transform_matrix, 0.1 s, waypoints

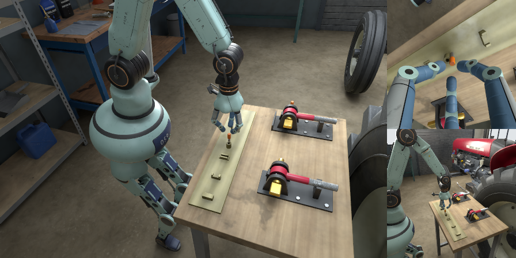R 339 -6 90, 0 0 -100, 87 49 0, 22, tips 0 -19 146, 16 9 147, -17 10 146. Base. Camera 520 -659 671, -33 68 -65, 93 37 -9
matrix: -0.487 0.873 0.005 0.339 0.873 0.487 -0.002 -0.006 -0.004 0.003 -1.000 0.090; gripper: 0.022; thumb: 0.000 -0.019 0.146; index: 0.016 0.009 0.147; middle: -0.017 0.010 0.146
base: 0.000 0.000 0.000

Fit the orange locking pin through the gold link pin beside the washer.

matrix: -0.486 0.874 0.004 0.340 0.874 0.486 -0.002 -0.005 -0.003 0.003 -1.000 0.079; gripper: 0.023; thumb: 0.000 -0.020 0.146; index: 0.017 0.010 0.146; middle: -0.017 0.009 0.147
